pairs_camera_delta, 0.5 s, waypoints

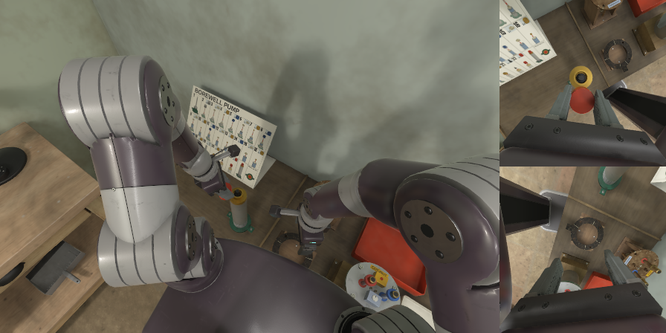R 147 195 647, 0 56 83, 3 -83 56, 78. L -70 67 698, 33 45 83, 28 79 -54, 42. Base. Head 24 56. Camera 939, 0 -56 -83

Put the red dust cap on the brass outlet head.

R: position x=+0 y=+0 z=+0 | L: position x=+37 y=-2 z=+25 rotation rx=+0.0 ry=-0.1 rz=+0.0 grip=-10 | base forward=+0 left=+0 turn_left=+0.0
